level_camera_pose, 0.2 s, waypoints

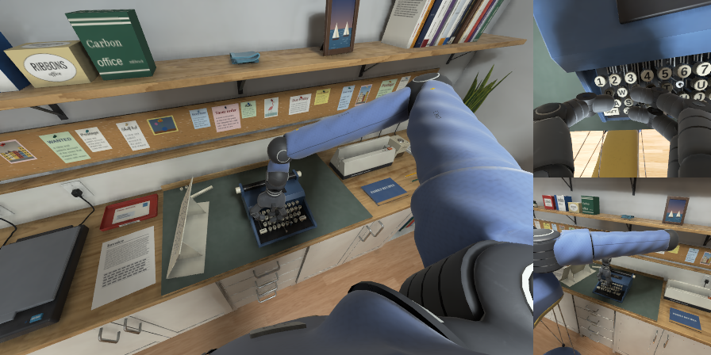R 0 719 458, -13 99 -2, 98 13 13, 19, tips 0 -22 159, 15 20 160, -15 20 160. Base. Head -20 45. Camera 818, 0 71 70, 100 0 0
R500680365487599498598513513019t500500500i500500500m500500500 B500500500 E500500

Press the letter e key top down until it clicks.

R500676365495600499599505513019i500501501 E505499
